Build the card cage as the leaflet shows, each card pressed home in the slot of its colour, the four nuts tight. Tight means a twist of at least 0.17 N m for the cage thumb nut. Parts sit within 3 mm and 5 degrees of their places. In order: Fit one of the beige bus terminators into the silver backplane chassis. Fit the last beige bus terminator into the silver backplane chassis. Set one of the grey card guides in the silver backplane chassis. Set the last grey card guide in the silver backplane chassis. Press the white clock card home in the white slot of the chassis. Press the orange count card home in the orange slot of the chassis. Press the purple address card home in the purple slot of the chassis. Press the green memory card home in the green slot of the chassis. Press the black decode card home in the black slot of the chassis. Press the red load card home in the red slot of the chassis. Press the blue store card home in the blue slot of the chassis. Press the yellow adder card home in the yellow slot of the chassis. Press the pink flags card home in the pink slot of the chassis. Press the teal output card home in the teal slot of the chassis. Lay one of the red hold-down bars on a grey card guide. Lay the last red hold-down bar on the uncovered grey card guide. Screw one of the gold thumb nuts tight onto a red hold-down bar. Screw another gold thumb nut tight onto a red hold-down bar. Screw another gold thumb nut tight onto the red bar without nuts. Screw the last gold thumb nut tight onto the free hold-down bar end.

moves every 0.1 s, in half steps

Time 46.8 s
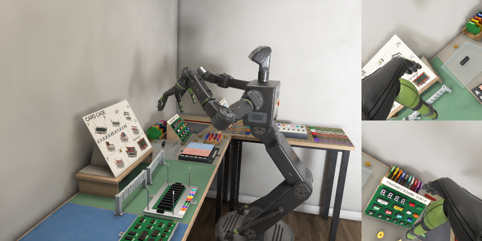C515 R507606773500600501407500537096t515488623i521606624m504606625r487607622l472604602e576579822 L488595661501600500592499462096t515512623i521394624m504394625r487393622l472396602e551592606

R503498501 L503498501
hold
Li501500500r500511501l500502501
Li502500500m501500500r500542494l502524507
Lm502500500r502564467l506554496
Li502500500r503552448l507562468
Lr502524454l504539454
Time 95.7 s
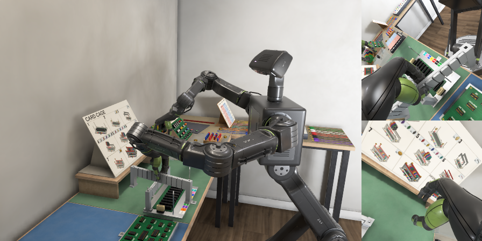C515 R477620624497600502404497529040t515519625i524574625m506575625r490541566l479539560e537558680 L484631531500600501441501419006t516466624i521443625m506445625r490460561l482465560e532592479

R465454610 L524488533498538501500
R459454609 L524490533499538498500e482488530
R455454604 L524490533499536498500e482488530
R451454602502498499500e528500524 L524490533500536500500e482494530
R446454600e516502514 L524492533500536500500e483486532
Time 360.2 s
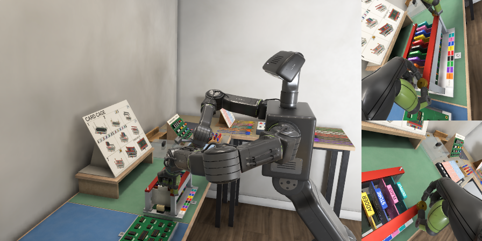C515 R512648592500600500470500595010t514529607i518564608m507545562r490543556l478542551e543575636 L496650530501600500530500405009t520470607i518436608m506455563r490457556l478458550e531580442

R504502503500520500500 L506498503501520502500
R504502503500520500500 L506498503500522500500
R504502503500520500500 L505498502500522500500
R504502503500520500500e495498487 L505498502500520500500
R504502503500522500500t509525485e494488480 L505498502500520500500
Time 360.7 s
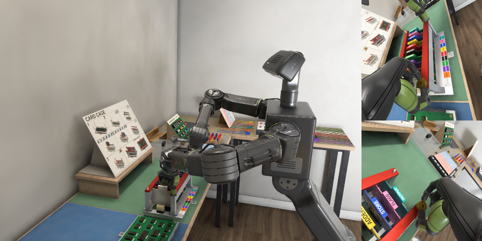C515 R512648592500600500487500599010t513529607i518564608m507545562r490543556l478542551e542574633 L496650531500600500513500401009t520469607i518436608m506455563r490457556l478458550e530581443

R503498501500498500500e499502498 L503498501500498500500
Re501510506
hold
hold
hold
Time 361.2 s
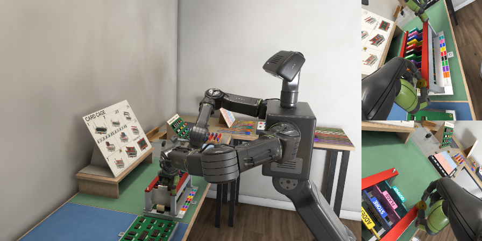C515 R512648592500600500486500599010t514529607i518564608m507545562r490543556l478542551e542574633 L496650531501600500514500401009t520469607i518436608m506455563r490457556l478458550e530581443

L504492503501514502500
L505490502501530502500
L505490502501544502500t498477486i505524483
L505490502501552502500
R503498501500500500500 L503496501500496500500
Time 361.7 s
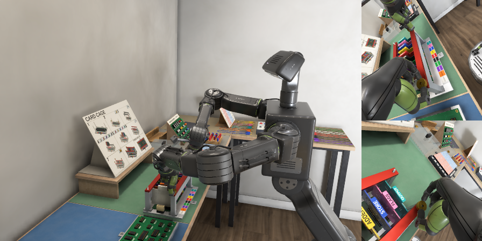C515 R512648592500600500486500599010t514529607i518564608m507545562r490543556l478542551e542574633 L496650531500600499485499401009t520469607i517436608m506455563r490457556l478458550e528583446

Rt509525484
hold
R503498501
hold
Rt508522488i504480488 Lt500480490i505522486
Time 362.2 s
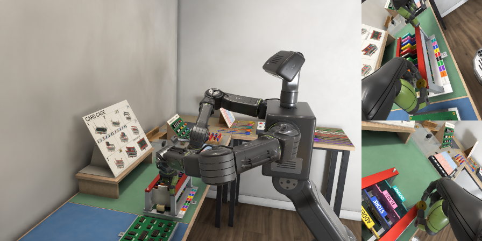C515 R512648592500600500485500599010t515529607i518564608m507545562r490543556l478542551e542574633 L496650531500600499497499400009t518469607i517436608m506455563r490457556l478458550e529582444

R503496501t503510496i501491496 Lt500491496i502510495
Rt500499500i500501500 Lt500501500i500500501
R503496501t499497500i500503500 L502494499t500503500i500498500
R503494501t499495500i500505500 L502492499t499505500i499496500
R501472502t499488501i499512500m500499504r500499504l501498502e504470498 L500466500500500500500t499510498i499489498m500501504r500501504l500501503
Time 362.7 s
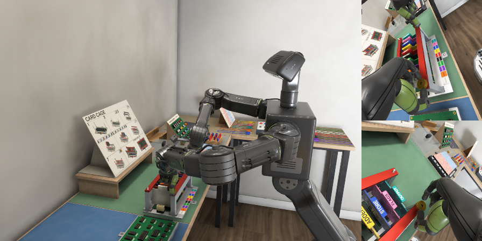C515 R512647592500600500486500599016t515526607i518568608m507545562r490543556l478542551e542574633 L496649531500600499497499400015t517473607i517432609m506455563r490457556l478458551e529582444

R499444503500498500500t501491501i499509500m500499506l500499503e509442495 L495434498500496500500t499510500i499489498m500501506
R476442501500480500500t501495499r500498507l501498506e510448497 L463432485500476500500t499507500i499493499m500500506r500502507l501502506
R445460499500458500500m500500506l500499504 L422452471500454500500i500499499m500500506r500500504l500501503
R422482497500444500500t501500499m500500506r500500503 L411474467500450500500i500502500m500500505r500499504l501502504
R413498498498438501500r500500502l500500502e502510512 L424488471500456500500m500501504r500500502l501501503e500488504
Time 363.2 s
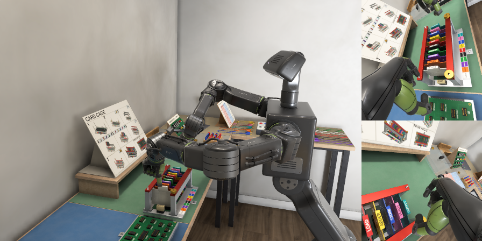C515 R499636591500600500454500589026t516518607i517576608m507543572r490541563l478540557e544564633 L480636524501600500528500404027t516482607i516424607m506456572r490458563l478461557e531578442

R411506498498436501500r500500502e502520517 L456494484500474500500m500500503r500500502
R412508500499436503500m500500501e503514514 L487496496l500500502
R417508500499436503500r500500502l500500501e502516512 L501498502499498503500r500501501
R419506499499436503500
R428506499499446503500 Lr500501501
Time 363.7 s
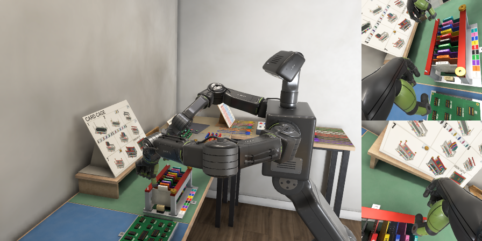C515 R477638591501600500415501553026t516518607i517576608m507543574r490541566l478540559e544568636 L476636523500600500536500407027t516482607i516425608m506456574r490459565l479461559e530576443

R444504500499460503500l501499501 L503498501
R470502499498476501500
R492500502
hold
R503498501501500502500
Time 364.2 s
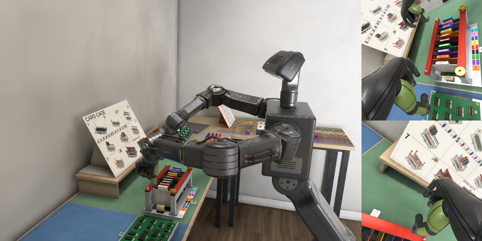C515 R469639591500600500406500535026t516518607i517576608m507543574r490541566l479539560e544571637 L476636523500600500536500407027t516482607i516425608m506456574r490459566l479461560e531576443

hold
hold
hold
R504500503 L504496503
R506500503 L505496504
hold
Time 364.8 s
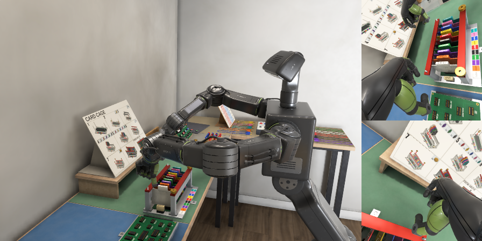C515 R469639591500600500406500535026t516518607i517576608m507543574r490541566l479539560e544571637 L476636523500600500536500407027t516482607i516425608m506456574r490459566l479461560e531576443

hold
hold
B501499498
B504496492
B510490481
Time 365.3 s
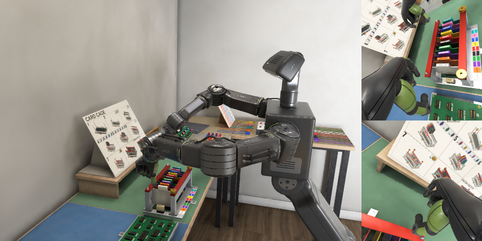C515 R469639594500600501407500537026t516518607i517576608m507543574r490541566l479539560e544571638 L475636526500600500534500406027t516482607i516425608m506456574r490459566l479461560e529576444

B515484469
R498502510497500499500 B521479459
B525474450
B529469442
B532465435
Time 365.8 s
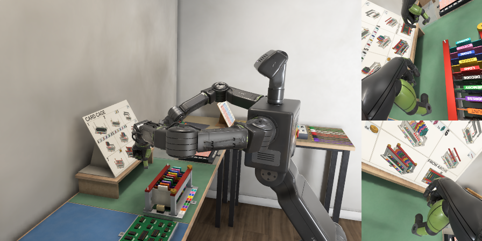C515 R471640637500600500415500553026t516518607i517576608m507543574r490541566l479539560e553571664 L465636569500600500516500401027t516482607i516425608m506456574r490459566l479461560e505576475

L506494499500500500500 B535462429
B536460425
B537458422
B537458422
L504498500 B537458423
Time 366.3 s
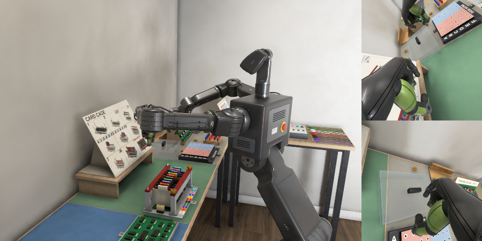C515 R491640701500600499434501575026t516518607i517576608m507543574r490541566l479539560e576571703 L465636638500600499487499401027t516482607i516425608m506456574r490459566l479461560e477576535

B536460425
B534462429
B531465436
B528469443
B524475451
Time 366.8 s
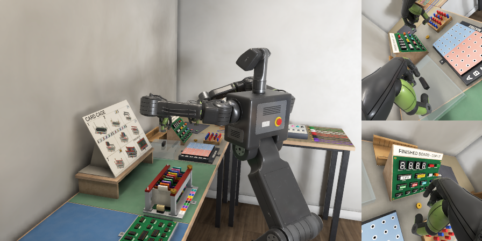C515 R522639750500600499455501589026t516518607i517576608m507543574r490541566l479539560e606571731 L482636695500600499463499407027t516482607i516425608m506456574r490459566l479461560e468576594

B519480460
B514485471
B509491482
B504497493
hold
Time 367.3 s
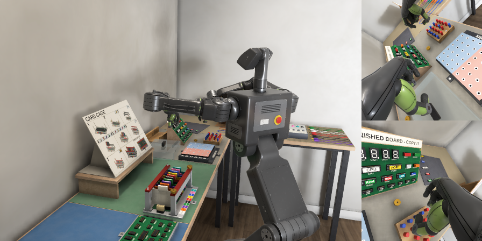C515 R535639763500600499462500592026t516518607i517576608m507543574r490541566l479539560e619570739 L490636712500600499456499410027t516482607i516425608m506456574r490459566l479461560e468576616

hold
hold
hold
hold
hold
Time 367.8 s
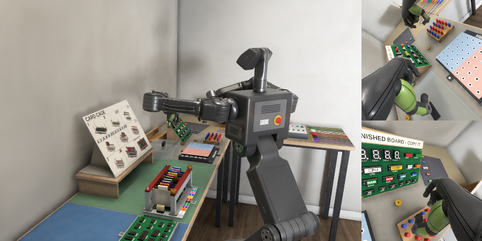C515 R534639763500600499462500592026t516518607i517576608m507543574r490541566l479539560e619571739 L489636711500600500456500410027t516482607i516425608m506456574r490459566l479461560e468576616

hold
hold
hold
R491534505500484500500
R480572510500468500500
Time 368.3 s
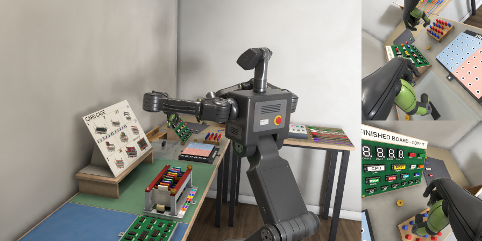C515 R532645763500600499454501589026t516518607i517576608m507543574r490541566l479539560e618573739 L489636711500600500456500410027t516482607i516425608m506456574r490459566l479461560e468576616

R472602515500458500500
R467610515501452502500
R472600510501458502500
R481574507501468502500
R491538505502482504500
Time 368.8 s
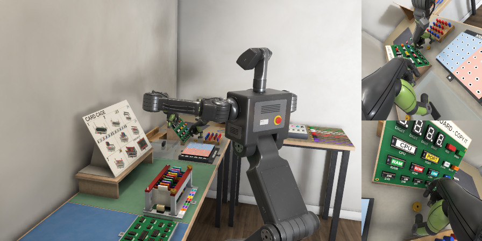C515 R525669767501600500426501568026t516518607i517576608m507543574r490541566l479539560e613590738 L489636711500600500456500410027t516482607i516425608m506456574r490459566l479461560e468576616

hold
hold
hold
R502498499
hold
R504504498t500505500i500495500
